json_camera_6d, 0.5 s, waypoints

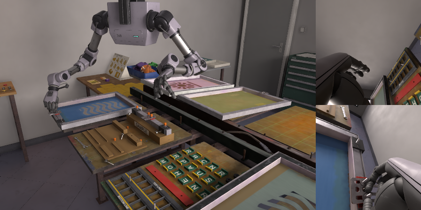R -677 44 1624, 0 93 37, -1 37 -93, 3, tips 15 33 108, 22 60 109, 5 43 71, -11 40 64, -27 38 57. L 38 -42 1164, 30 91 -30, 71 0 70, 96, tips 15 12 123, 26 -105 124, 5 -106 125, -16 -106 122, -40 -102 103. Base. Camera 668, 0 -93 -36
{"right": {"position": [-0.677, 0.044, 1.624], "rotation": [1.000, 0.005, -0.010, -0.011, 0.371, -0.929], "gripper": 0.003, "thumb": [0.015, 0.033, 0.108], "index": [0.022, 0.060, 0.109], "middle": [0.005, 0.043, 0.071], "ring": [-0.011, 0.040, 0.064], "little": [-0.027, 0.038, 0.057]}, "left": {"position": [0.038, -0.042, 1.164], "rotation": [-0.635, 0.420, 0.648, 0.714, -0.002, 0.700], "gripper": 0.096, "thumb": [0.015, 0.012, 0.123], "index": [0.026, -0.105, 0.124], "middle": [0.005, -0.106, 0.125], "ring": [-0.016, -0.106, 0.122], "little": [-0.040, -0.102, 0.103]}, "base": [0.000, 0.000, 0.000]}

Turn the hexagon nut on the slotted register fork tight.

{"right": {"position": [-0.678, 0.042, 1.624], "rotation": [1.000, 0.010, -0.028, -0.030, 0.370, -0.929], "gripper": 0.000, "thumb": [0.015, 0.038, 0.108], "index": [0.021, 0.055, 0.109], "middle": [0.005, 0.043, 0.074], "ring": [-0.011, 0.041, 0.066], "little": [-0.027, 0.038, 0.059]}, "left": {"position": [0.038, -0.042, 1.164], "rotation": [-0.635, 0.420, 0.648, 0.714, -0.001, 0.700], "gripper": 0.096, "thumb": [0.015, 0.012, 0.123], "index": [0.026, -0.105, 0.124], "middle": [0.005, -0.106, 0.125], "ring": [-0.016, -0.106, 0.122], "little": [-0.040, -0.102, 0.103]}, "base": [0.000, 0.000, 0.000]}
